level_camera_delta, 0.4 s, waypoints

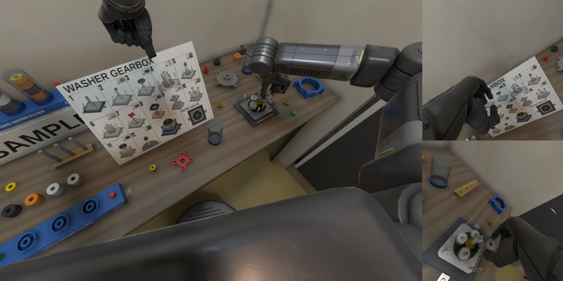R 228 455 464, 4 100 -6, 83 0 56, 13, tips 16 28 124, 15 66 125, 6 44 66, -10 41 59, -21 40 54. L -151 225 363, 1 100 0, 60 0 -80, 6, tips 17 -32 106, 18 -62 108, 6 -44 75, -10 -40 66, -22 -39 59. Base. Head -12 59. Camera 568, 0 87 49, 100 0 0

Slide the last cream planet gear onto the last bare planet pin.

R500522500501498501487t501507498i501495499m500499501r500500500l500499501 L500500500500500500499t500500500i500500500m500500500r500500500l501500500 B500499500 E500499
